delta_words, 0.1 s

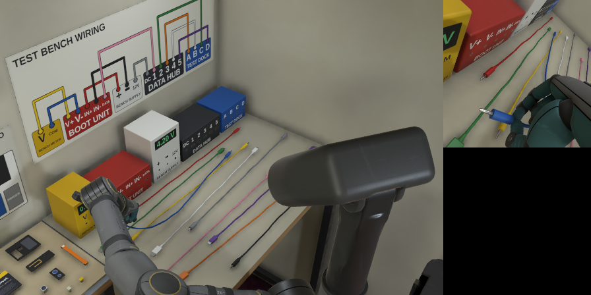R -233 936 888, -17 99 -2, 58 11 81, 0, tips 12 35 89, 16 45 91, 5 37 53. Base. Camera 995, 1 61 80, 100 -2 0

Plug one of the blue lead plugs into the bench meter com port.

R left 3 down 2 near 1 tipnear 1 cw 3 tipright 3t505512493i503488493m500500502 B500500500
